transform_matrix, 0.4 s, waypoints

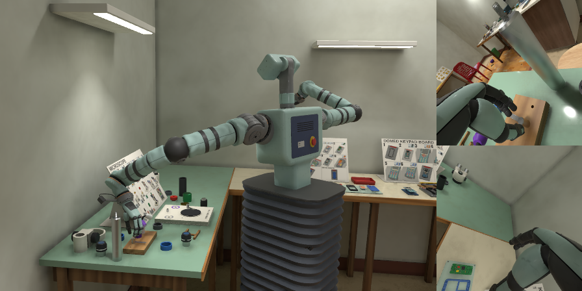R 303 -476 425, 0 0 -100, 100 6 0, 81, tips 13 -10 103, 18 89 104, 3 90 105. L 278 624 63, 0 0 -100, 99 10 0, 22, tips 12 -23 105, 20 -57 105, 6 -57 105. Base. Camera -829 1377 631, 66 -73 -17, -74 -67 2
right matrix: -0.065 0.998 0.003 0.303 0.998 0.065 -0.002 -0.476 -0.002 0.003 -1.000 0.425; gripper: 0.081; thumb: 0.013 -0.010 0.103; index: 0.018 0.089 0.104; middle: 0.003 0.090 0.105
left matrix: -0.103 0.995 -0.002 0.278 0.995 0.103 -0.004 0.624 -0.004 -0.003 -1.000 0.063; gripper: 0.022; thumb: 0.012 -0.023 0.105; index: 0.020 -0.057 0.105; middle: 0.006 -0.057 0.105
base: 0.000 0.000 0.000

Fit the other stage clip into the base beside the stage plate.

right matrix: -0.065 0.998 0.003 0.303 0.998 0.065 -0.001 -0.476 -0.002 0.003 -1.000 0.425
left matrix: -0.100 0.995 -0.001 0.279 0.995 0.100 0.000 0.623 0.000 -0.001 -1.000 0.038; thumb: 0.012 -0.022 0.104
